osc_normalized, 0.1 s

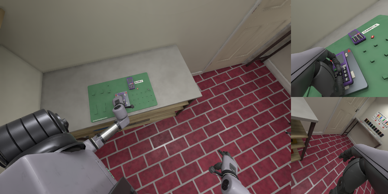R 428 -319 131, 0 0 -100, 100 0 0, 96, tips 15 -12 123, 26 105 124, 5 106 125, -16 106 122, -40 102 103. L 286 380 30, 8 6 -100, -35 -93 -8, 3, tips 15 -34 107, 22 -59 109, 5 -43 74, -11 -40 66, -27 -38 59. Base. Head 45 68. Camera 201 40 889, 27 27 -92, 70 -71 0

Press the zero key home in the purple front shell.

[0.000, 0.000, 0.000, 0.000, 0.000, 0.000, -1.00, 0.000, 0.000, 0.000, 0.000, 0.000, 0.000, 0.000, 0.000, 0.000, 0.000, 0.000, 0.000, 0.000, 0.000, 0.000, -0.002, 0.001, -0.001, 0.000, 0.000, 0.000, 0.94, 0.006, 0.003, 0.004, 0.000, 0.000, 0.000, 0.000, 0.000, 0.000, 0.000, 0.000, 0.000, 0.000, 0.000, 0.000, 0.000, 0.000, 0.000, 0.000, 0.000]
